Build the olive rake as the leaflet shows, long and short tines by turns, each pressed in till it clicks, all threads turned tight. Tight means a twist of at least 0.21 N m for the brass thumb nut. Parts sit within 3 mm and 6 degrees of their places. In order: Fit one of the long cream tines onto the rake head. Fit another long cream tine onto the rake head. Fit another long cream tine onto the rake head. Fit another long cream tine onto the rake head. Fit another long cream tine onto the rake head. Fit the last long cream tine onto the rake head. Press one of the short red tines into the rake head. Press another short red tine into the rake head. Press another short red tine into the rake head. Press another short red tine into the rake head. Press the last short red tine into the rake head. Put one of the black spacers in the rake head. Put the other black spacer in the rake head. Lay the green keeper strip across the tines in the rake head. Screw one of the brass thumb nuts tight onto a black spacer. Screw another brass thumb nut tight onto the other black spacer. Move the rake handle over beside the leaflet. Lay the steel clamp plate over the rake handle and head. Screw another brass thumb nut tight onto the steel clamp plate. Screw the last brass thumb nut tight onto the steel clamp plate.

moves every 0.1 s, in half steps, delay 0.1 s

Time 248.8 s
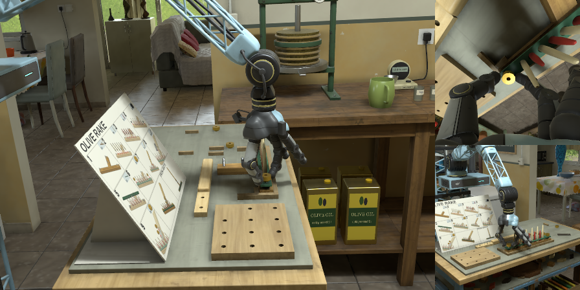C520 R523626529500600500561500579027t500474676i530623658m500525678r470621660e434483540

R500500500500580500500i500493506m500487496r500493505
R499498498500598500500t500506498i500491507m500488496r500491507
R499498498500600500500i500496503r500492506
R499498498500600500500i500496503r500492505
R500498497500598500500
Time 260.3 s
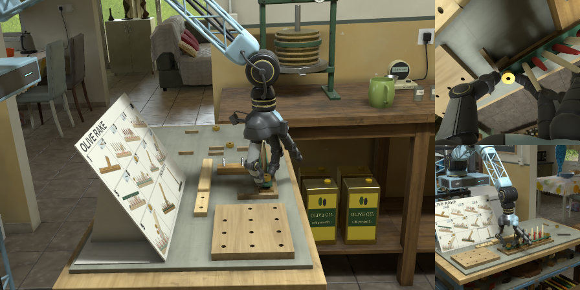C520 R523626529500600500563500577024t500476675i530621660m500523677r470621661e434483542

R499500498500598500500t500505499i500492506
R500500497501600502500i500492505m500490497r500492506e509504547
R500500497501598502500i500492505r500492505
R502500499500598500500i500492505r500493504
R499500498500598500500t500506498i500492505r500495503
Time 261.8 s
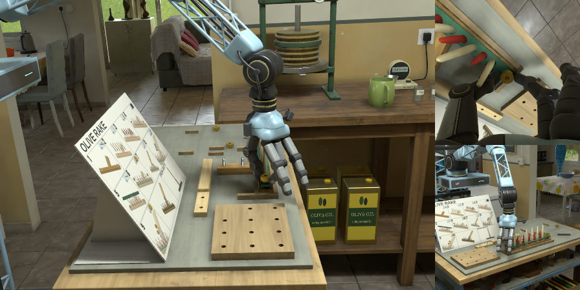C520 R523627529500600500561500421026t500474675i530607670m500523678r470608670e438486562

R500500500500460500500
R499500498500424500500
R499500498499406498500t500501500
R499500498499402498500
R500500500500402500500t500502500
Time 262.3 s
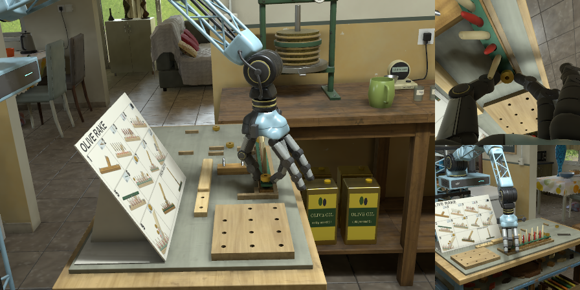C520 R523627529500600500594500466026t500474675i530608669m500523678r470608669e437484554

R500500500498404501500
R499500498498404501500t500501500e495498468
R498500501500402500500t500498501i500507495m500501501r500505497
R500500500500404500500t500499501i500517487r500517487
R499500498500404500500t500502500i500514490m500495499r500514489
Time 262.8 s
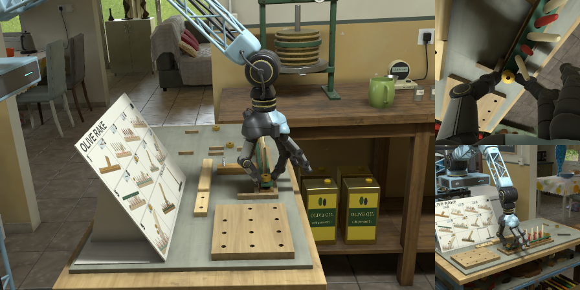C520 R523627529500600500584500555027t500475675i530610668m500525678r470610668e435483544

R498500501500448500500t500505498i500503498m500489496r500503497
R496500501501524502500t500507498i500493505m500485495r500492506
R494500502501580502500i500492506r500492506
R496500501501598502500i500492506r500492506
R498500501501600502500t500506499i500492505r500492505
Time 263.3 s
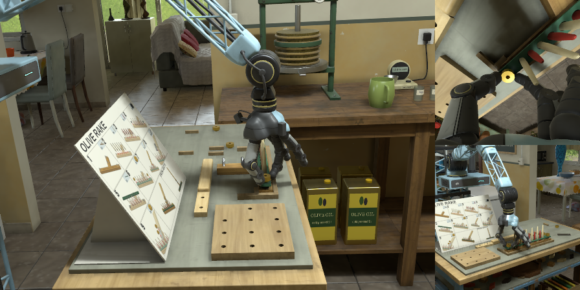C520 R523627529500600500586500552022t500477675i530614665m500522678r470614665e435483546

R498500501500600500500i500492505m500489497r500492505
R500500503500600500500t500506498i500492505r500492505
R500500503500600500500i500492505m500490497r500492505
R501500502500598500500t500504499i500493504m500493498r500493504
R501500502500598500500t500502499i500499500m500497499r500499500e507510548
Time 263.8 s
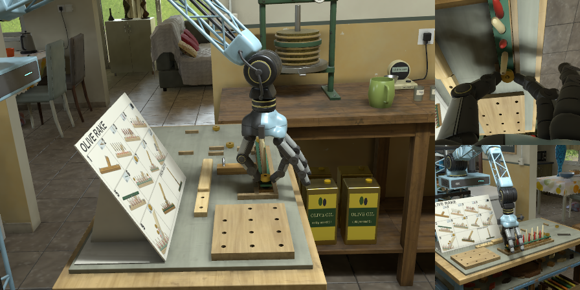C520 R523627528500600500593500462022t500477675i530603672m500521678r470603673e437484557

R503500500502600499500t500501500i500505497m500501500r500505497
R504500502500554500500t500500499
R503500500500476500500t500500499m500502500
R502502499499422498500t500499500
R499500498499404498500t500499500m500502500
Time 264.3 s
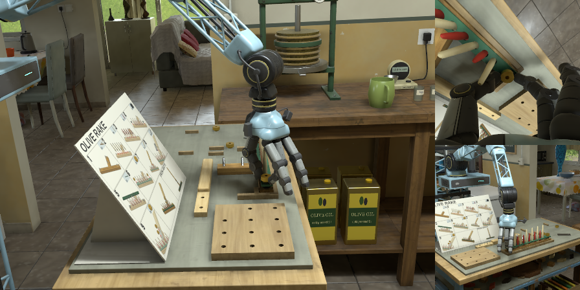C520 R523627529500600500575500434025t500475675i530606670m500522677r470606671e438485559

R500500500500402500500t500499500m500503500
R500500500500402500500m500502500
R500500500500402500500
R500498500498402501500i500502498r500502498
R500500500498404501500t500499501i500518487m500501501r500519486
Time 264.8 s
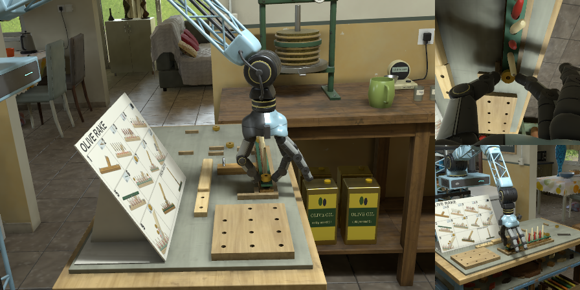C520 R523627529500600500598500521028t500474675i530607670m500525677r470606670e436483548

R500500500500404500500t500502501m500497501
R499500498500404500500t500501500i500514490m500498500r500514490
Rt500505498i500500501m500492497r500500501
R496502501501524502500t500506497i500492506m500487495r500493506
R494502502501580502500t500506498i500493506
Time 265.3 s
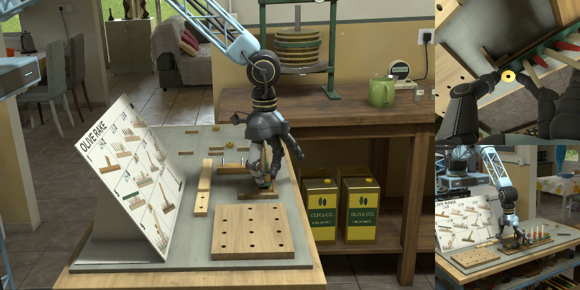C520 R524627529500600500563500577028t500476675i530623659m500527679r470623659e435483542

R496500501500600500500t500504499i500491507r500490507e507498548
R498500501500602500500t500504499i500495504m500490497r500494505
R498498501500600500500t500505499r500496503
R501498502502598499500i500497502r500499500
R501500502502598499500
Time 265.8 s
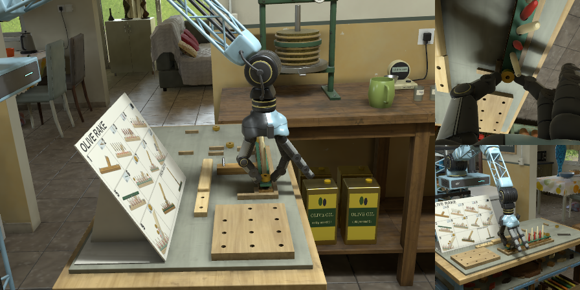C520 R523627528500600500600500498022t500477675i530610669m500522677r470609669e437484553

R501500502500598500500m500492498r500499500
R501500502500596500500t500502499m500497499r500501500
R503500500500596500500t500500499i500501499m500501500r500501500
Rt500499500r500500501
R502500499500476500500r500499500
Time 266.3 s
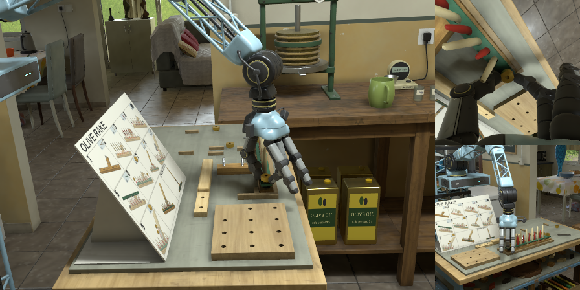C520 R523627528500600500562500421024t500475675i530608670m500522677r470609669e438486562

R502500499500420500500m500501500e494492474
R499500498500402500500r500501499
R500500500500400500500r500501500
R500500500500402500500r500499501
R499500498500404500500r500500501
